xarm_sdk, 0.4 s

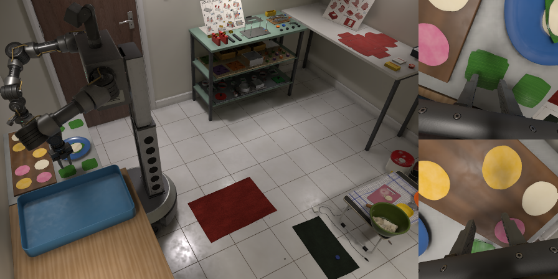R 518 -141 73, 0 0 -100, 77 -64 0, 47. L 366 193 55, 0 0 -100, -96 -29 0, 36. Base. Camera 184 1646 1376, -31 -67 -67, -91 42 1
right.set_servo_cartesian([517.6, -141.4, 73.2, -179.7, 0.0, 50.1])
right.set_gripper_position(365)
left.set_servo_cartesian([365.9, 193.4, 54.9, -179.9, -0.2, -73.3])
left.set_gripper_position(278)
base.move(0.0, 0.0, 0.0)

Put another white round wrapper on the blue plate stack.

right.set_servo_cartesian([590.4, -199.2, 68.3, -179.9, 0.0, 50.1])
left.set_servo_cartesian([366.0, 193.6, 54.9, -180.0, -0.2, -73.3])
